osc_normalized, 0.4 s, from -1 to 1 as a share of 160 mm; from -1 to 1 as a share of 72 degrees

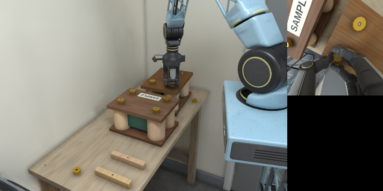R 411 -446 176, 0 0 -100, 23 -97 0, 24, tips 0 -16 173, 30 -3 172, 0 31 178, -30 -4 172. Base. Camera 245 782 754, 22 -86 -47, -97 -24 -3

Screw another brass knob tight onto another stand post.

[-0.005, 0.015, 0.001, 0.003, 0.000, 0.022, 0.89, 0.000, 0.000, 0.000, 0.000, -0.006, 0.003, 0.000, -0.014, -0.005, 0.000, -0.006, 0.003, 0.000, 0.000, 0.000]
